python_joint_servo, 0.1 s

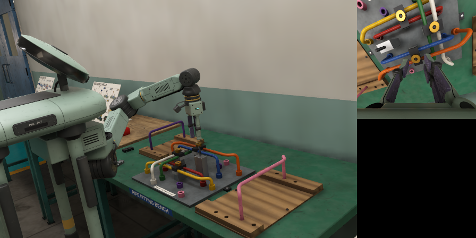R joints -46 108 66 105 65 107 134, 646 -79 166, 0 0 -100, 36 93 0, 36. Torso joints 603. Base. Camera -290 -1213 652, 58 77 -27, 77 -62 -13
arm.servo_j([-0.804, 1.891, 1.150, 1.833, 1.131, 1.870, 2.341])
arm.gripper.move(0.036)
torso.move(0.603)
base.move(0.000, 0.000, 0.000)

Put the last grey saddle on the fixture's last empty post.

arm.servo_j([-0.854, 1.919, 1.111, 1.829, 1.090, 1.894, 2.274])
arm.gripper.move(0.071)
